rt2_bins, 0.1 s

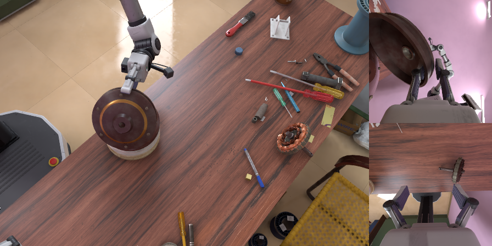R 661 -97 239, 0 0 -100, 0 -100 0, 96. L 544 389 249, 49 -85 21, -10 18 98, 23. Camera 949 106 1006, -27 38 -89, 74 67 6

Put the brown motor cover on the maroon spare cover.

0 128 128 128 128 128 128 0 127 129 127 131 130 128 184
